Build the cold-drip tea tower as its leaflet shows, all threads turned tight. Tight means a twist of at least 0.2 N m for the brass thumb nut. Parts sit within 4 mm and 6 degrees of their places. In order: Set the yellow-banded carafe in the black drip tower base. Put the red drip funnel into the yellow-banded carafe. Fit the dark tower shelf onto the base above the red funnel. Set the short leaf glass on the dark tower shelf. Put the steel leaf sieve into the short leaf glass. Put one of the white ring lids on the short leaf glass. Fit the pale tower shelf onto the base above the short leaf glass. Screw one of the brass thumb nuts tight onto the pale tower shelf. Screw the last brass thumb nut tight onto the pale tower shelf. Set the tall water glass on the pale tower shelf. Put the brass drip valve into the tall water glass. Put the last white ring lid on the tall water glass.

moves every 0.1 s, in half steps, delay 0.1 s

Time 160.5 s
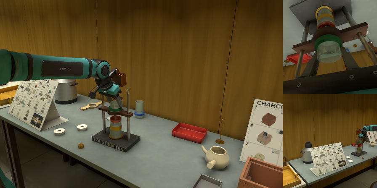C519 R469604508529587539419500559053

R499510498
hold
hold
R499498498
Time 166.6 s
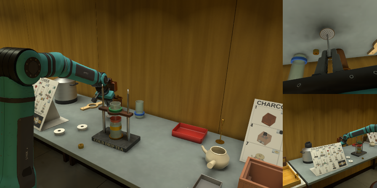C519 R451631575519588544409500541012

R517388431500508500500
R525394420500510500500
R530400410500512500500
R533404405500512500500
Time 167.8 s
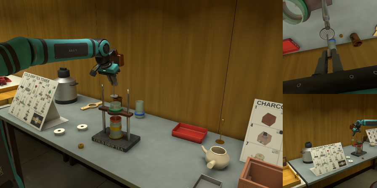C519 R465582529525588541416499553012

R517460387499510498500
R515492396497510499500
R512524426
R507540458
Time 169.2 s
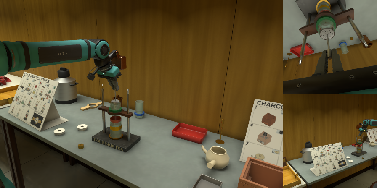C519 R469583507528588539419500559012

R499512498
R499512498
R499512498
R499510498
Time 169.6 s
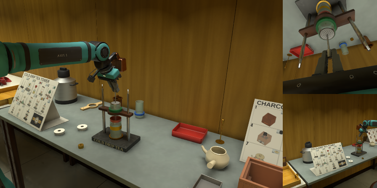C519 R469585507528588539419500559012

hold
hold
hold
R498522497
R498544497
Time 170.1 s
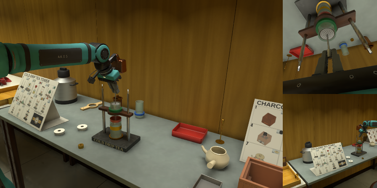C519 R469587507528588539419500559012

R499554498
R499548498
R499536498
R499524498
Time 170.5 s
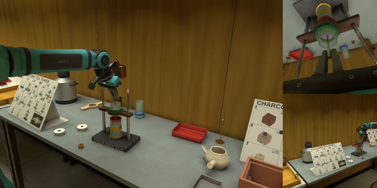C519 R469595507528588539419500559012

R499512498
hold
hold
hold
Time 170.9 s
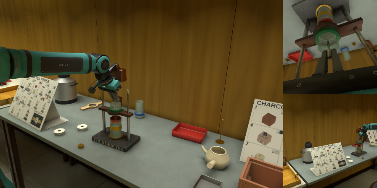C519 R469598507528588539419500559012

R499498498500500500517
hold
hold
hold
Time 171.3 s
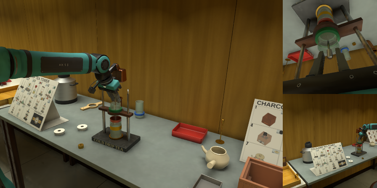C519 R469598507528588539419500559029

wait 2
R483480473
R460464452500498500500
R427462442500492500500
R402478451500482500540
R383508473498474501540
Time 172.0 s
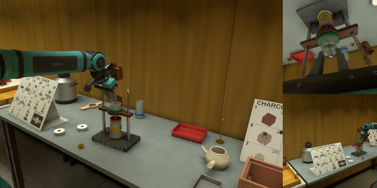C519 R463594501528588539419500558029

R373530494498466501540
R369546508497466502519
R369554515496466502500
R370560520496470502500
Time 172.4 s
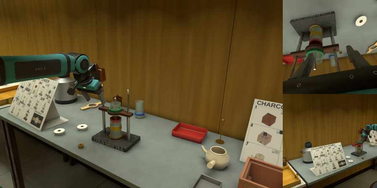C519 R443597499521588542410501543082

R373562523499474503500
R375564525499476503500
R377568528499476503500
R378572532499472502500
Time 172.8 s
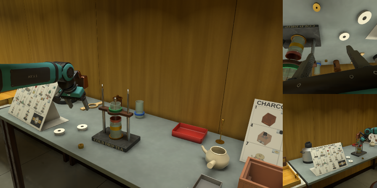C519 R421608503514589544404501528082

R381574535499470502500
R385578537498468502500
R391582541498470502500
R407588548498474502500
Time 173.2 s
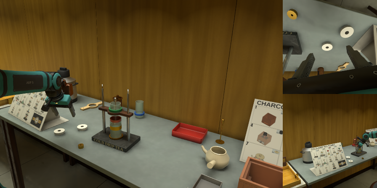C519 R401621509506589544401501512082

R428590554498480502500
R454580550500486502500
R474564542
R488538524
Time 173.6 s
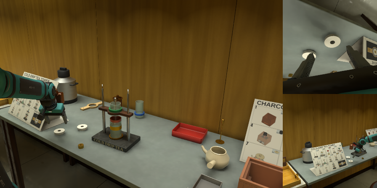C519 R387635517500590544400501499082

hold
hold
hold
hold
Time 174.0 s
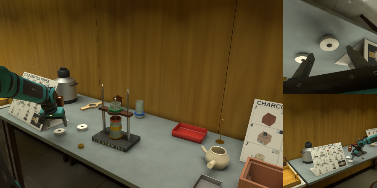C519 R386640520499590544400500498082

hold
R502518510
R502536518500498500500
R501550524
R499548522
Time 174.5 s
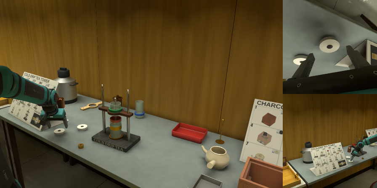C519 R386644522499590544400500497082

R499538518
R500526512
R500514506
hold
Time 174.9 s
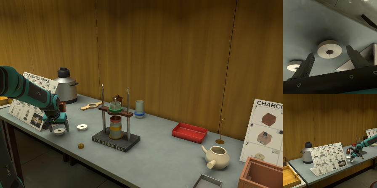C519 R386651526499590544400500497082

hold
hold
R500498498500500500460
R500498498500500500460
R500498498500500500460
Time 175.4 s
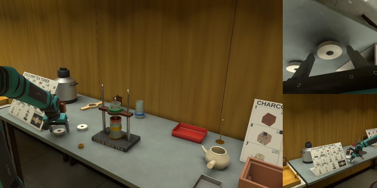C519 R386652526499590544400500497078

R500498498500500500460
R500498498500500500490
R500498498500500500490
R500498498500500500490
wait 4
R500464490
R503432482500502500500
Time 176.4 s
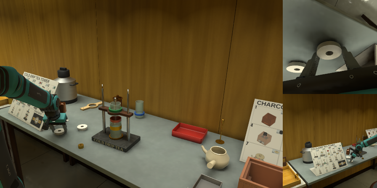C519 R386652526499590544400500497056

R519400473500508500500
R539390465500514500500
R563390463500522500500
R580396462500528500500
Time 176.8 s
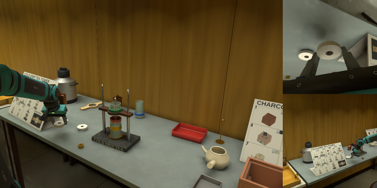C519 R390635521501590544400500502056

R591404462500532500500
R597408464500532498500
R602412462500530498500
R603414461500528498500
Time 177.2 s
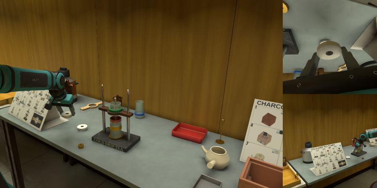C519 R406619515508590543402499520056

R606420460500522498500
R607422459499520498500
R611426460499518498500
R614428462499518498500
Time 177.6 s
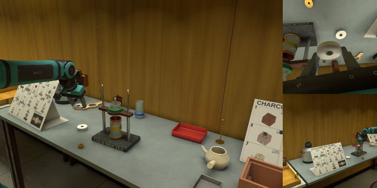C519 R424605508514590542405499533056

R615428465499520498500
R616430468499524498500
R619432474498528496500
R621438481498530496500
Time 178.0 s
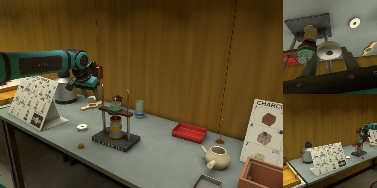C519 R443593503518590540410499544056

R620456501499528498500
R612476519499522498500
R590498533499516498500
R562510535
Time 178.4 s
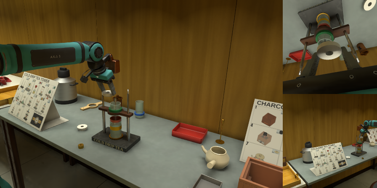C519 R463586503525590536418500557056

R533512526
hold
hold
hold
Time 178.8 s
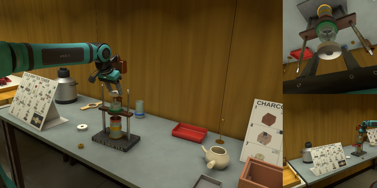C519 R469588507526590535419501559056

hold
R500502500
R499506498
R499510498
R500512497
R500512497
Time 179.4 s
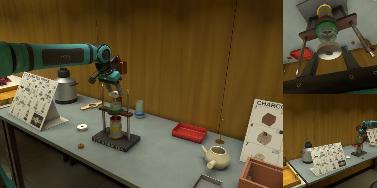C519 R469589508526590535419501559056

R499512498
R499512498
R499512498
R499512498
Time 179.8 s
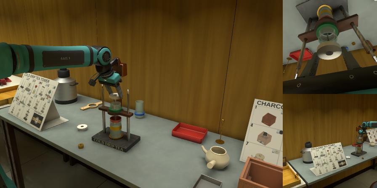C519 R469592508526590535419501559056

R499512498
R499510498
R499510498
R499512498
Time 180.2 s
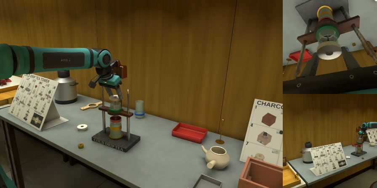C519 R469594507526590535419501559056

R499512498
R498512497
R498512497
R499512498
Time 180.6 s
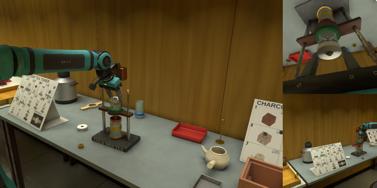C519 R469596508526590535419501559056

R499512498
R499510498
R499510498
R499506498
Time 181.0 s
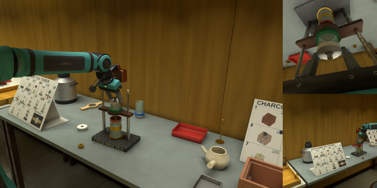C519 R469599507526590535419501559056

hold
hold
R499502498500500500518
hold
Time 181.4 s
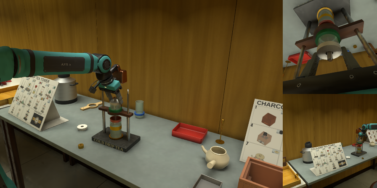C519 R469600507526590535419501559056

hold
hold
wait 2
R492464489
R483428477
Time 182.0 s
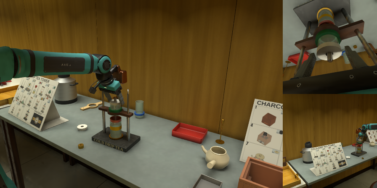C519 R469600507526590535419501559074

R476392468500502500500
R478376467500504500500
R486374481500502500500
R499384498501498502500
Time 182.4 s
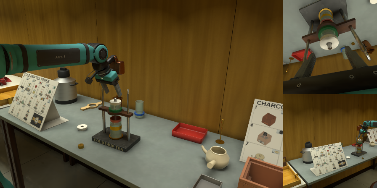C519 R466585503527590535420501560074

R514422519
R525462534
R523490531
hold
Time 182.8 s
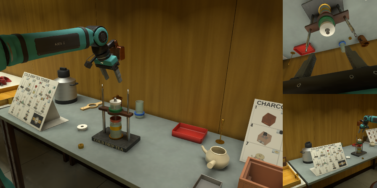C519 R468570505526590535419500559074

hold
hold
hold
hold
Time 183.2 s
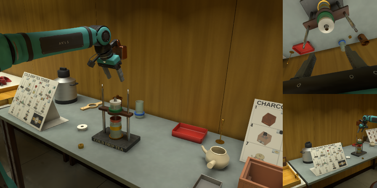C519 R469570507526590535419500559074

B502503500
B509511500
B518523500
B527534500
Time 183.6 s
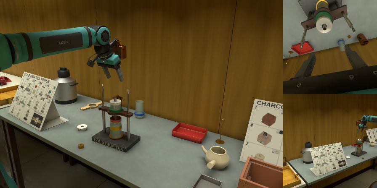C519 R468570509526590536419499559074

B532541500
B535545500
B534544500
B531539500
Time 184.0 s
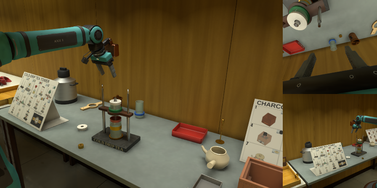C519 R458570528526590535419500559074

R499496496 B524531501
B516521501
B507509500
hold
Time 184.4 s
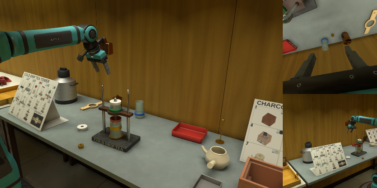C519 R448570544526590535419500559074

R502498496500500500500
hold
hold
hold
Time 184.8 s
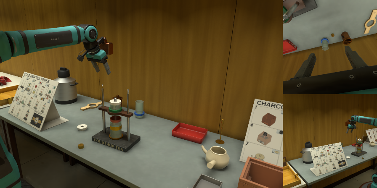C519 R448570544526590535419500559074

hold
R479500471
R456504450
R433524460502494499500
R425546496502490499500
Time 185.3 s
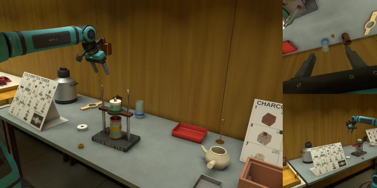C519 R446571540526590535419500559074

R430570543502486499500
R439578574502482499500
R449580589502478499500
R454578595503474501530
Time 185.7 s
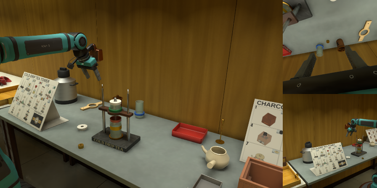C519 R434581544524589538415501553074

R456576600503470501500
R458578599503466501500
R460578601503462501500
R464578601504462500500
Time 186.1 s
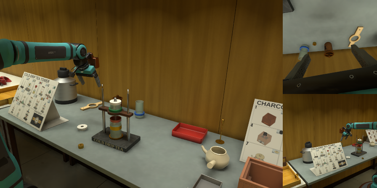C519 R426595561518589542408501538104

R466578603504464501500
R467578603504466501500
R468578604502470502500
R469578603502474500500
